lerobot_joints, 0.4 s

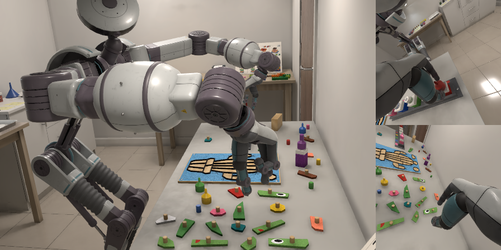R joints 136 73 -103 62 128 -75 -67, 743 -676 192, 0 0 -100, 62 78 0, 25, tips 21 26 154, 23 89 155, 9 54 93. L joints 133 50 -110 88 121 -105 -137, 672 343 99, 1 1 -100, 99 10 1, 22, tips 21 -29 153, 23 -87 155, 9 -56 86. Torso joints 349. Base. Camera 766 -1417 557, -21 93 -29, 98 20 -8
{"right_j1.pos": 135.7, "right_j2.pos": 72.6, "right_j3.pos": -103.0, "right_j4.pos": 61.6, "right_j5.pos": 127.6, "right_j6.pos": -74.9, "right_j7.pos": -67.1, "right_grip.pos": 21, "right_thumb_x.pos": 21.2, "right_thumb_y.pos": 26.2, "right_thumb_z.pos": 153.5, "right_index_x.pos": 22.5, "right_index_y.pos": 89.4, "right_index_z.pos": 154.6, "right_middle_x.pos": 8.6, "right_middle_y.pos": 54.0, "right_middle_z.pos": 92.8, "left_j1.pos": 132.5, "left_j2.pos": 50.1, "left_j3.pos": -110.5, "left_j4.pos": 88.0, "left_j5.pos": 120.8, "left_j6.pos": -104.9, "left_j7.pos": -137.4, "left_grip.pos": 19, "left_thumb_x.pos": 21.5, "left_thumb_y.pos": -29.0, "left_thumb_z.pos": 153.3, "left_index_x.pos": 22.8, "left_index_y.pos": -87.3, "left_index_z.pos": 154.7, "left_middle_x.pos": 9.0, "left_middle_y.pos": -55.6, "left_middle_z.pos": 85.9, "t1.pos": 348.8, "forward.pos": 0.0, "left.pos": 0.0, "turn_left.pos": 0.0}

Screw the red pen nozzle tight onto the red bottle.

{"right_j1.pos": 135.9, "right_j2.pos": 72.6, "right_j3.pos": -102.9, "right_j4.pos": 61.7, "right_j5.pos": 127.5, "right_j6.pos": -75.1, "right_j7.pos": -67.0, "right_grip.pos": 21, "right_thumb_x.pos": 21.1, "right_thumb_y.pos": 25.7, "right_thumb_z.pos": 153.0, "right_index_x.pos": 23.1, "right_index_y.pos": 89.2, "right_index_z.pos": 154.6, "right_middle_x.pos": 8.6, "right_middle_y.pos": 54.1, "right_middle_z.pos": 93.0, "left_j1.pos": 131.3, "left_j2.pos": 59.5, "left_j3.pos": -107.5, "left_j4.pos": 89.8, "left_j5.pos": 130.9, "left_j6.pos": -85.4, "left_j7.pos": -101.2, "left_grip.pos": 17, "left_thumb_x.pos": 21.5, "left_thumb_y.pos": -29.5, "left_thumb_z.pos": 153.2, "left_index_x.pos": 22.7, "left_index_y.pos": -87.3, "left_index_z.pos": 154.7, "left_middle_x.pos": 8.5, "left_middle_y.pos": -54.5, "left_middle_z.pos": 92.1, "t1.pos": 346.9, "forward.pos": 0.0, "left.pos": -0.1, "turn_left.pos": 0.0}
